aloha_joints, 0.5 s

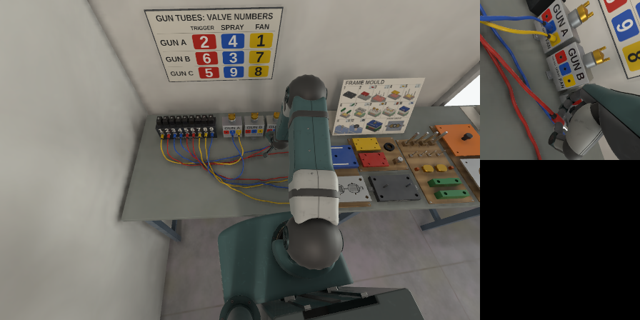R joints 13 68 100 -28 -32, 604 -128 42, 4 -34 -94, 98 21 -3, 1, tips 17 35 105, 21 57 109, 7 45 63. Torso joints 832. Base. Head -10 59. Camera 7 161 948, 51 -9 -86, -17 -98 0
[0.223, 1.194, 1.744, -0.490, -0.556, 0.01, 0.017, 0.035, 0.105, 0.021, 0.057, 0.109, 0.007, 0.045, 0.063, 0.832, 0.000, 0.000, 0.000, -0.174, 1.030]

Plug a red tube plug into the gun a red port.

[0.068, 1.091, 1.726, -0.225, -0.804, 0.00, 0.019, 0.048, 0.099, 0.021, 0.043, 0.099, 0.007, 0.044, 0.063, 0.832, 0.000, 0.000, 0.000, -0.174, 1.030]
